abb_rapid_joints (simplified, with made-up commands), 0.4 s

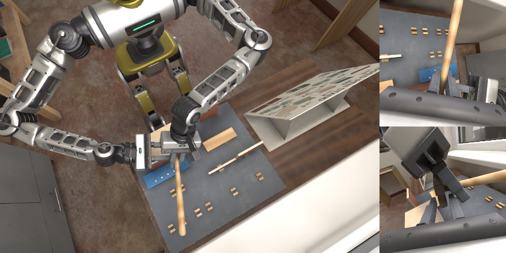R joints 63 64 -81 111 -39 21 -72, 464 -101 173, 36 89 -29, 93 -38 -1, 29. L joints 86 9 -84 85 -107 65 60, 505 -111 182, 31 -43 -85, -36 -88 32, 13. Torso joints 382. Base. Camera 638 -88 806, -33 11 -94, 47 88 -6
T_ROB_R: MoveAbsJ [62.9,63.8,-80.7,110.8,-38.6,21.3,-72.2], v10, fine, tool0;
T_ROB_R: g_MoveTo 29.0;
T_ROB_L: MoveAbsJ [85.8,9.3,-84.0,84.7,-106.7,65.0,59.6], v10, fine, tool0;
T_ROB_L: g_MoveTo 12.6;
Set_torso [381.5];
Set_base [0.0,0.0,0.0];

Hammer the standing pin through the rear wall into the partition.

T_ROB_R: g_MoveTo 0.0;
T_ROB_L: MoveAbsJ [85.9,9.3,-83.9,84.7,-106.7,65.0,59.6], v10, fine, tool0;
T_ROB_L: g_MoveTo 0.0;
